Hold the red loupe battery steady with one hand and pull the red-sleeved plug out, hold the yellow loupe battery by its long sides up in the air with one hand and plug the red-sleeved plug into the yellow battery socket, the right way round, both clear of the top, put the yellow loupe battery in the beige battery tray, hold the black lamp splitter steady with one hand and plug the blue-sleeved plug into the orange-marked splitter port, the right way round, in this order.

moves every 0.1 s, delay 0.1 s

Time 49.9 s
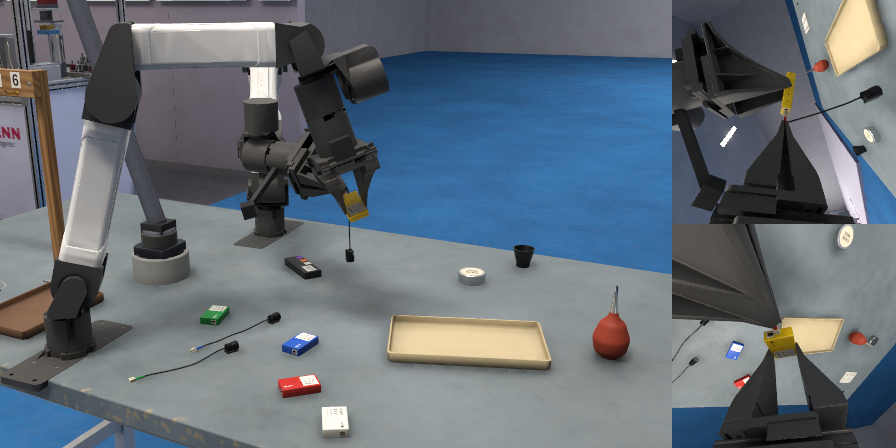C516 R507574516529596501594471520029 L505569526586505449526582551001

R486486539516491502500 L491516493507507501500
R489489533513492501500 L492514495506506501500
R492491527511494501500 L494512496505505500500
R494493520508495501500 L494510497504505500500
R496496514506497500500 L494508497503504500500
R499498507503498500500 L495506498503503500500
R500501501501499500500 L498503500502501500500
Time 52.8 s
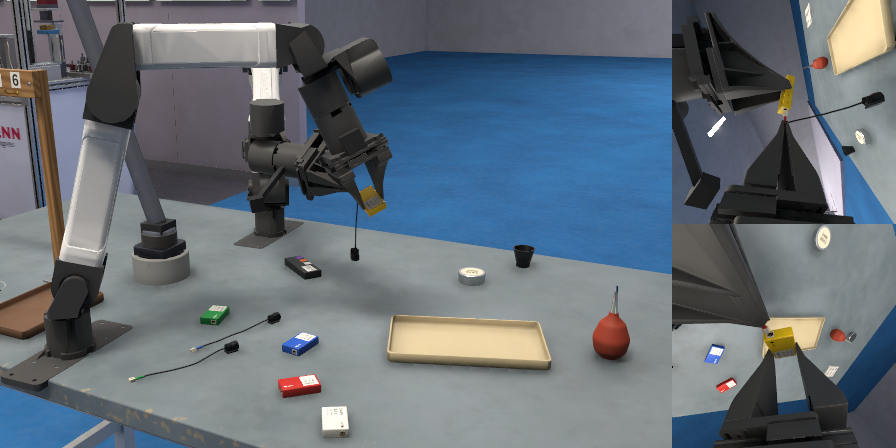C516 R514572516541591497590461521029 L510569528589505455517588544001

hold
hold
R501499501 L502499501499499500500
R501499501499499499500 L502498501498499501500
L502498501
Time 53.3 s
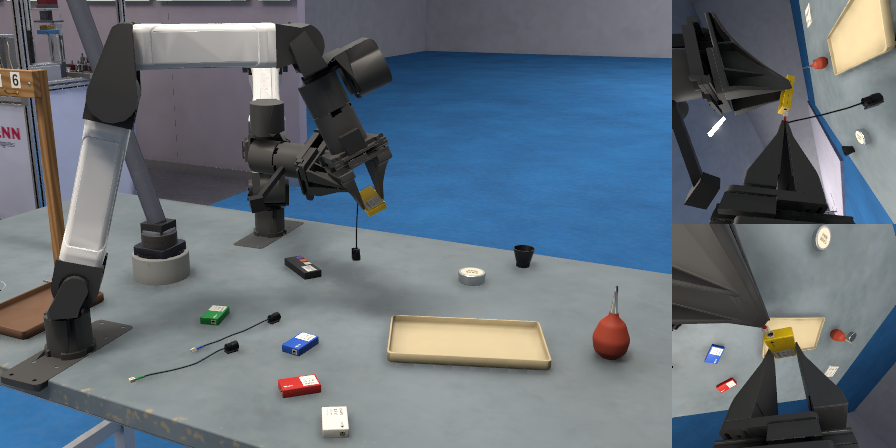C516 R514572516541591497589461521029 L510569528589505455517588544001

R501498502
R501498504501500499500 L502498502
R500498506 L502498502500499499500
R501498505501499499500
L502499501
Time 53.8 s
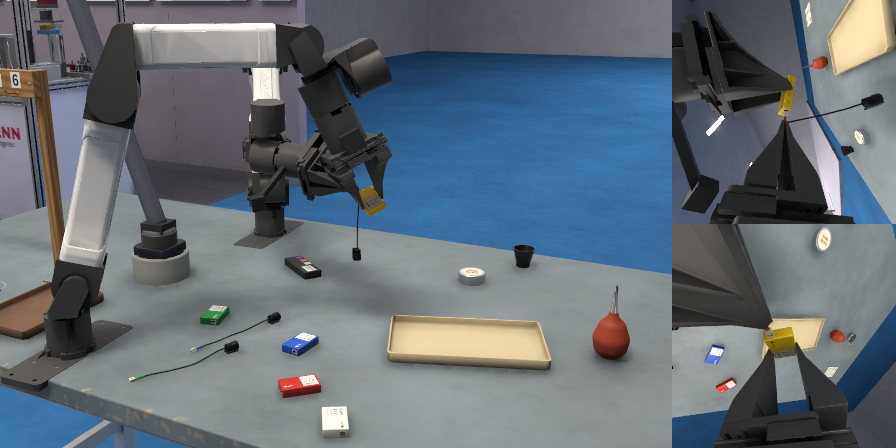C516 R514572517541591497589461522029 L510569529589505455516589544001

R500499504
hold
hold
R500499504
R499497506502499500500 L500501499500500500500
R497493511504498499500 L499505498501501501500
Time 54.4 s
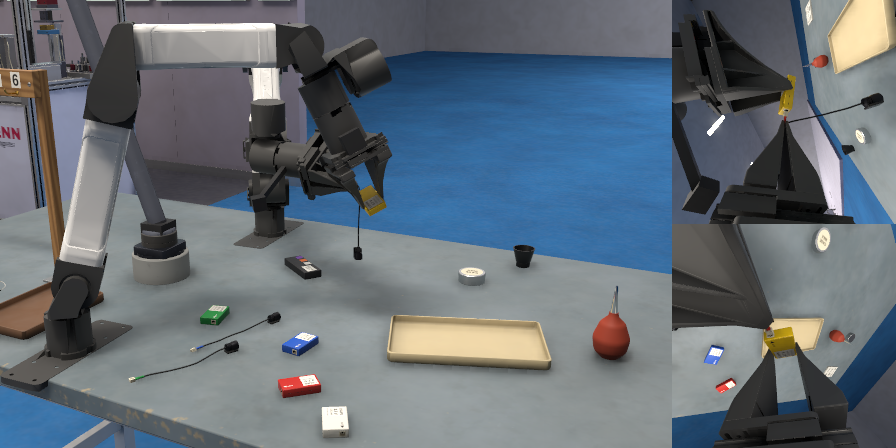C516 R514572517541591497589461522029 L510569529589505455517588544001

R494489517506496499500 L499508496502502501500
R491488524509493500500 L497510494504504501500
R488485533512491500500 L496513493505505501500
R484482543516489501500 L493517491506506502500
R483480547517488501500 L493518490506506502500
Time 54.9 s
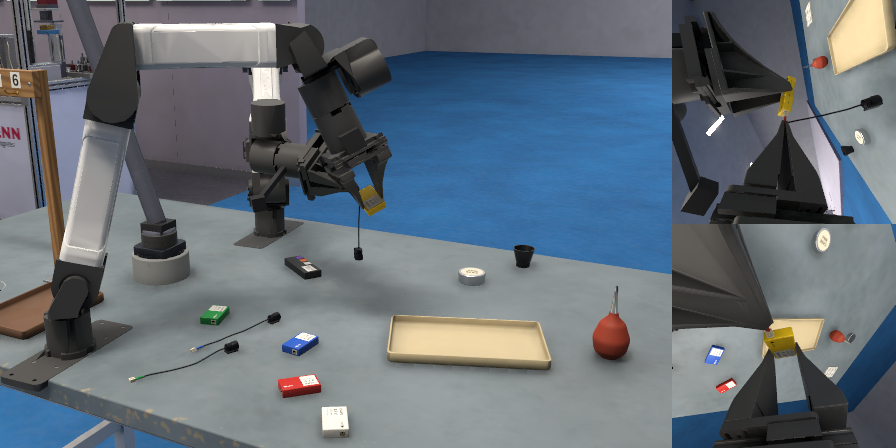C516 R514572518541591498589461522029 L510569528589505454517588543001

R483480547 L495518491507506502500
hold
hold
R486477553518487498500 L497520492505505503500
R487474560519485496500 L500520493504504504500
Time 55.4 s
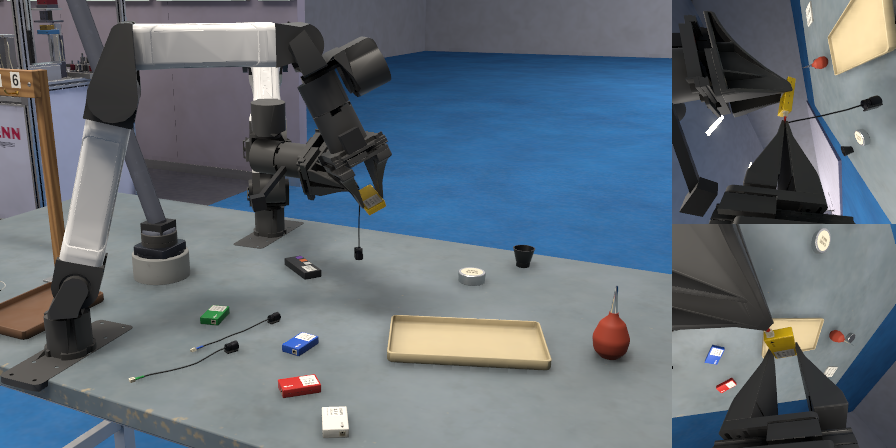C516 R514572518541591498589461522029 L510569528589505454517589543001

R480471568522482498500 L497524491506507505500
R470469574525480502500 L491529486510511504500
R460470574529480507500 L481534482516516501500
R452470575532479511500 L472538479521520498500
R450467583535477510500 L472540479521519499500
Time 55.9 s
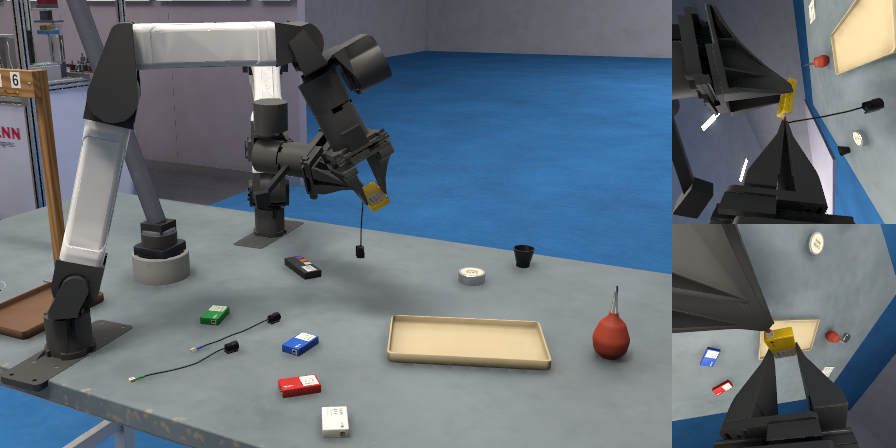C516 R514571519542591500589459522029 L511568528589505455515590541001

R453461592536475507500 L478542482518517502500
R461458594535475502500 L487540486513513505500
R467458593533476499500 L491538488510510507500
R475467580527479499500 L493532490508508506500
R480477563522484500500 L493525491507508504500
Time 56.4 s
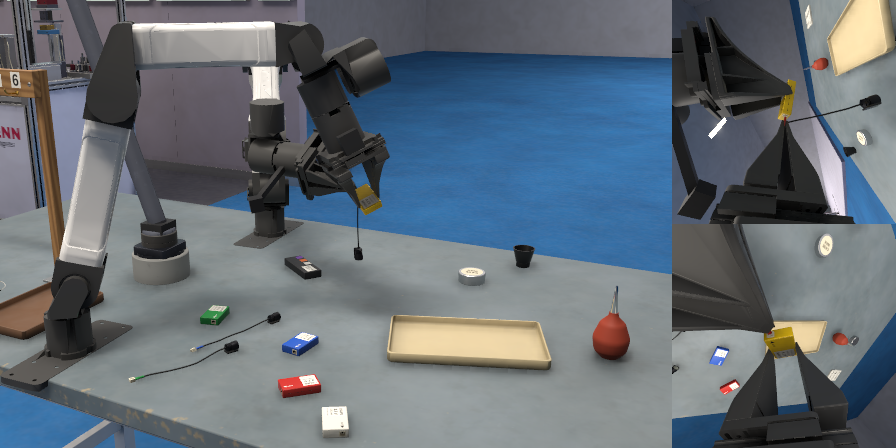C516 R512571519539592501590462523029 L510569528588505454518588544001

R487485543515489501500 L494518494507506502500
R494491526508494500500 L495512497505504501500
R494492523507495500500 L496511497
R494492523 L497510498504503500500
hold
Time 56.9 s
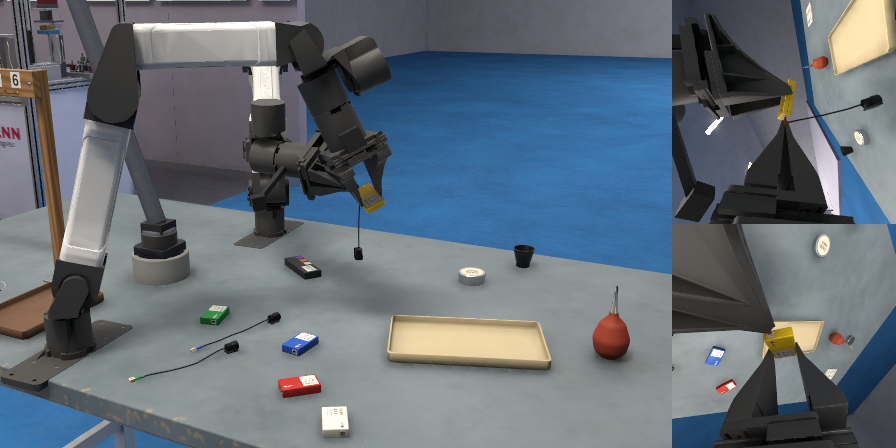C516 R514571519541591499589461523029 L510569528589505455516589543001

hold
R498496509504498500500 L499505499502501500500
R503500496499501499500 L501501502501499500500
R506502487495504499500 L502497504499498500500
R507503481493505498500 L502494504498497499500
R507504480493505498500 L503494505
hold
R507504481493505499500 L503493505
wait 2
R504500488496503498500 L501497503499498500500
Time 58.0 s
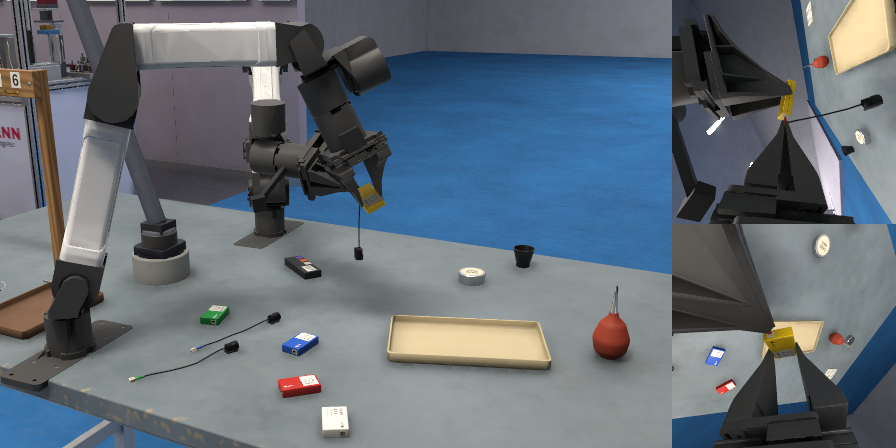C516 R514572518541591497589461522029 L510569529589505455517589543001

R501496496499501498500 L501501501500499500510
R499494503501500499500 L500503499501500500505
R497492509503498499500 L498504497502502500510
R498492507
R499492506502499498500 L498504498
hold
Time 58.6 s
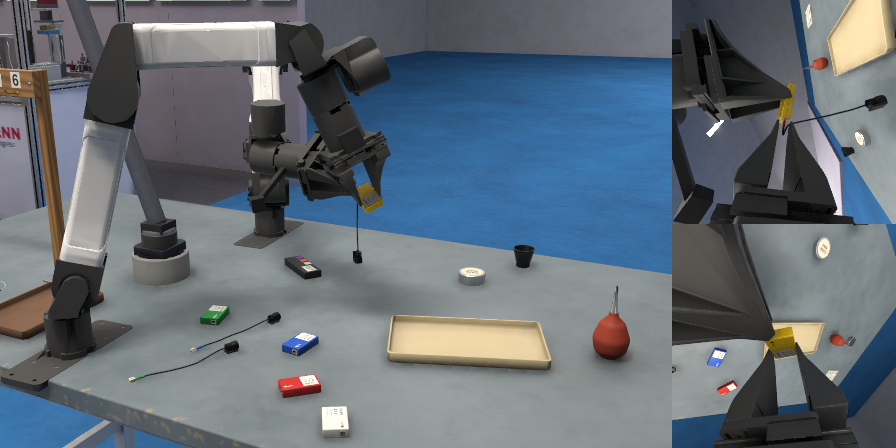C516 R513571519540592500589461523029 L510569528589505454517588543013

L500503500502500500508
L498502502501500500500
L495500505
L487498510
L481497514
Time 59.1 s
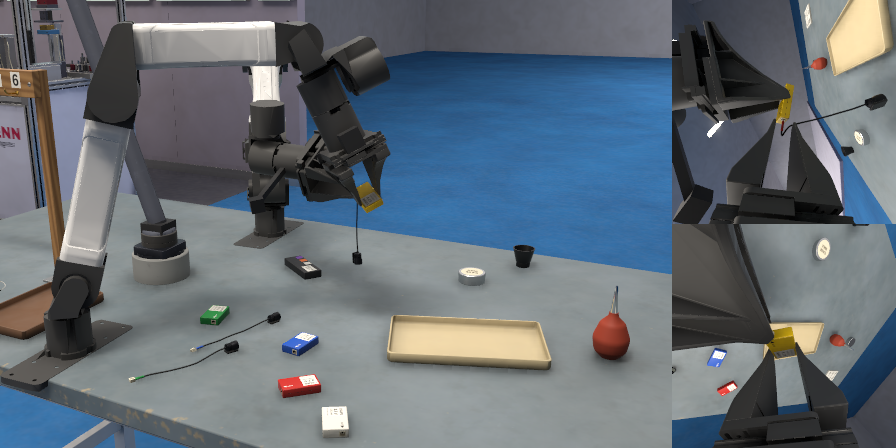C516 R513571519540592500589461523029 L509569528589506454517588544021

L482498514500499500500
L487499511
L492500507
L496500504500500500500
L499500502
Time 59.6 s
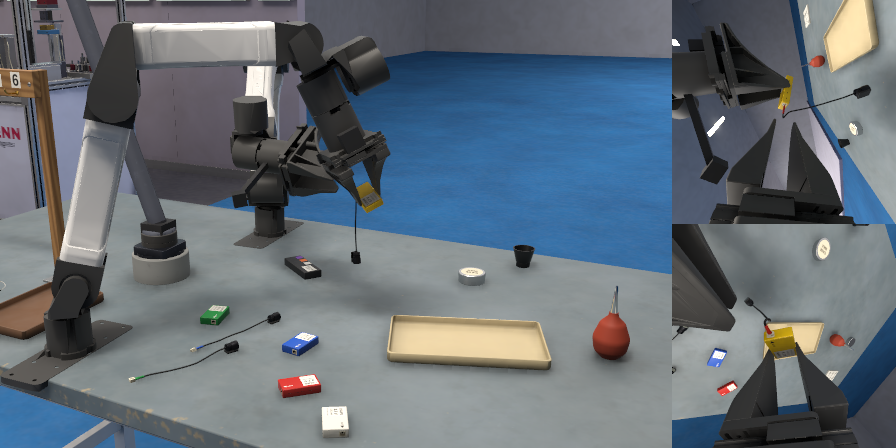C516 R513571519540592500589461523029 L502568533589506454517588544021

hold
hold
hold
R504498500499494499500 L500502500503501500500
R508503496496488500500 L500504499507503499504
R513509492492481502500 L499508498511505498500
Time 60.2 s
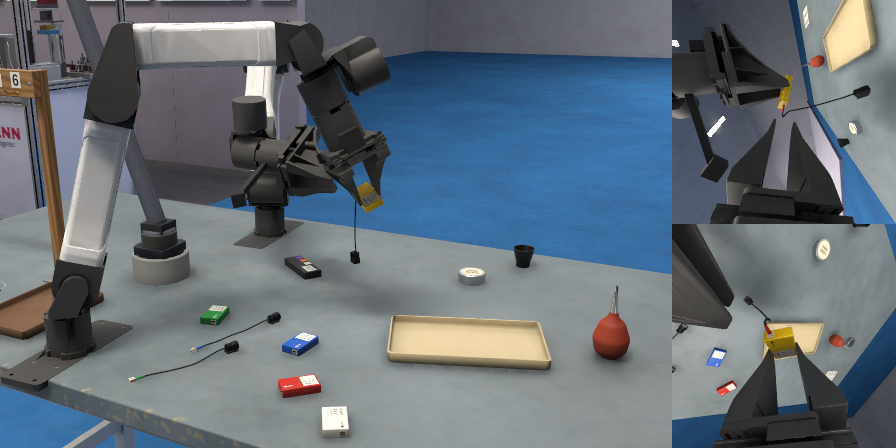C516 R514571519540592500589461525029 L502569534589506454517588545021

R516514486489477503500 L500511499514507497503
R518518482488474504500 L500513500516507497500
R516519480488473505500 L499513500516507498503
R515520478489472505500 L499515501517508498500
R515520477490472504500 L499515503517508498503
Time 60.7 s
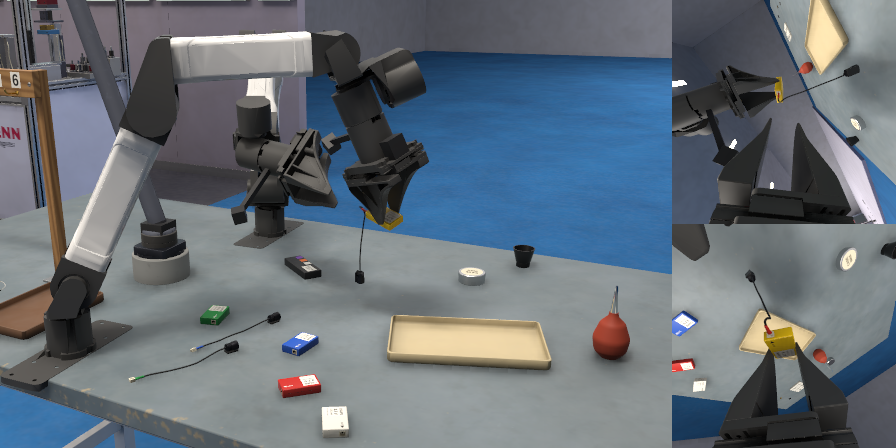C516 R521578513536593498573474564029 L501575533584515447526574562031

R515521475490471504500 L499516504517509498500
R515522474490472504500 L498515505516509499500
R514522473490472504500 L498515506516509499500
R514522473491472503500 L497514507516509499505
R516519475493475500500 L497515508516509499500
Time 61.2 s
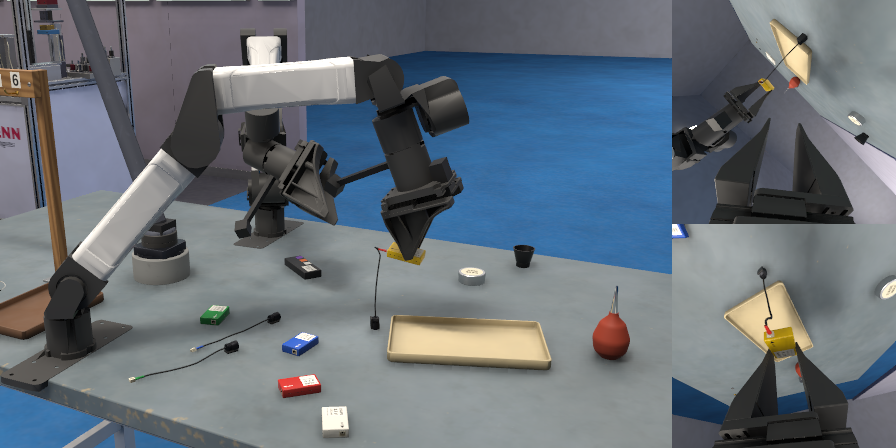C516 R527589500529596496535494594029 L500584535576529442538552576034

R518515478494480497500 L497515509516509500503
R522508486496488492500 L497514510516510500500
R523502494498495488500 L496513512516510501500
R518511499500499490500 L495513513516510501500
R515520500501500494500 L495513515515511502505
